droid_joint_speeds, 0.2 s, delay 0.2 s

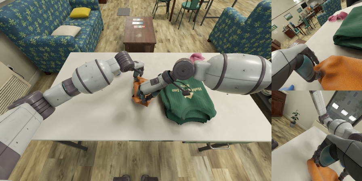R joints 97 57 -94 125 101 -40 -40, 490 -50 907, -2 17 -99, -8 98 17, 0, tips 19 51 153, 31 62 155, 6 61 153. L joints 73 31 -64 103 34 -67 37, 726 -18 835, 2 -1 -100, -89 46 -3, 30, tips 21 -33 153, 30 -83 155, 5 -83 154. Torso joints 472. Base. Head 0 55. Camera 192 0 1422, 57 0 -82, 0 -100 0

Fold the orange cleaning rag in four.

[0.00, 0.00, 0.00, 0.00, 0.00, 0.00, 0.01, 1.00, 0.000, 0.000, 0.000, 0.000, 0.000, 0.000, 0.000, 0.000, 0.000, 0.00, 0.00, 0.00, 0.00, 0.00, 0.00, 0.00, 0.75, 0.000, 0.000, 0.000, 0.000, 0.000, 0.000, 0.000, 0.000, 0.000, 0.000, 0.000, 0.000, 0.00, 0.00, 0.00]
